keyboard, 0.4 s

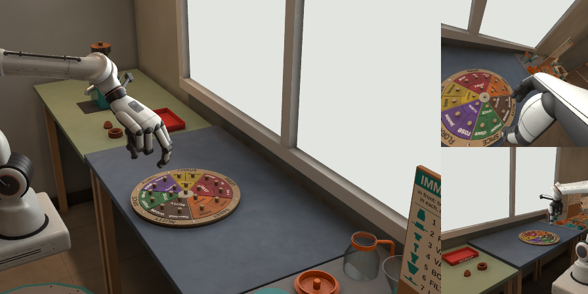R -225 742 1488, 1 100 0, 87 -1 -49, 80, tips 21 15 176, 34 117 178, 9 117 178, -14 57 94, -31 57 83. Base. Camera 1696, -1 43 90, 100 1 0

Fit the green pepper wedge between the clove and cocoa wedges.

> r8 little 0 -1 1
